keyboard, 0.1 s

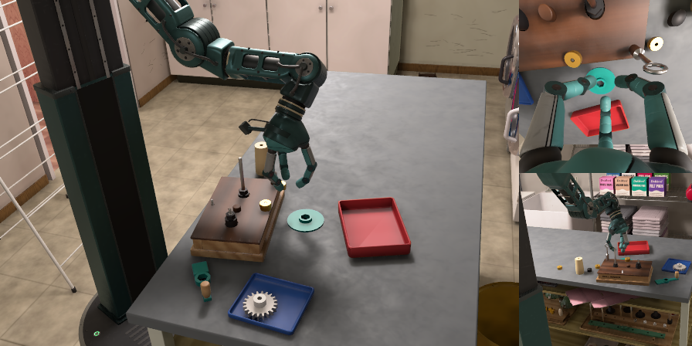R 16 650 1025, 0 100 1, 76 0 65, 34, tips 0 -25 153, 22 13 152, -22 13 152. Base. Camera 747, -4 52 85, 100 7 0

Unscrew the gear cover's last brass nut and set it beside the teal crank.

> a13 s10 e3
